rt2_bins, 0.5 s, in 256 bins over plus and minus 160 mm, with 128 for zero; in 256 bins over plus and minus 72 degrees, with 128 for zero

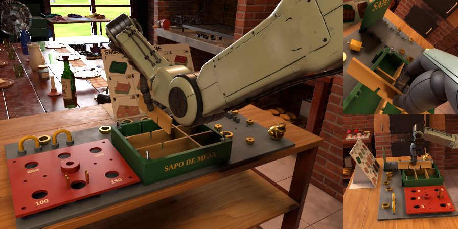R 746 99 165, -2 7 -100, 24 -97 -7, 0, tips 19 47 148, 30 67 150, 8 67 150, -13 52 68. Base. Camera -130 308 522, 88 -27 -39, -28 -96 3

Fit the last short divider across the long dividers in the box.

0 128 128 128 128 128 128 255 128 128 128 128 128 128 128 128 128 128 128 128 92 128 128
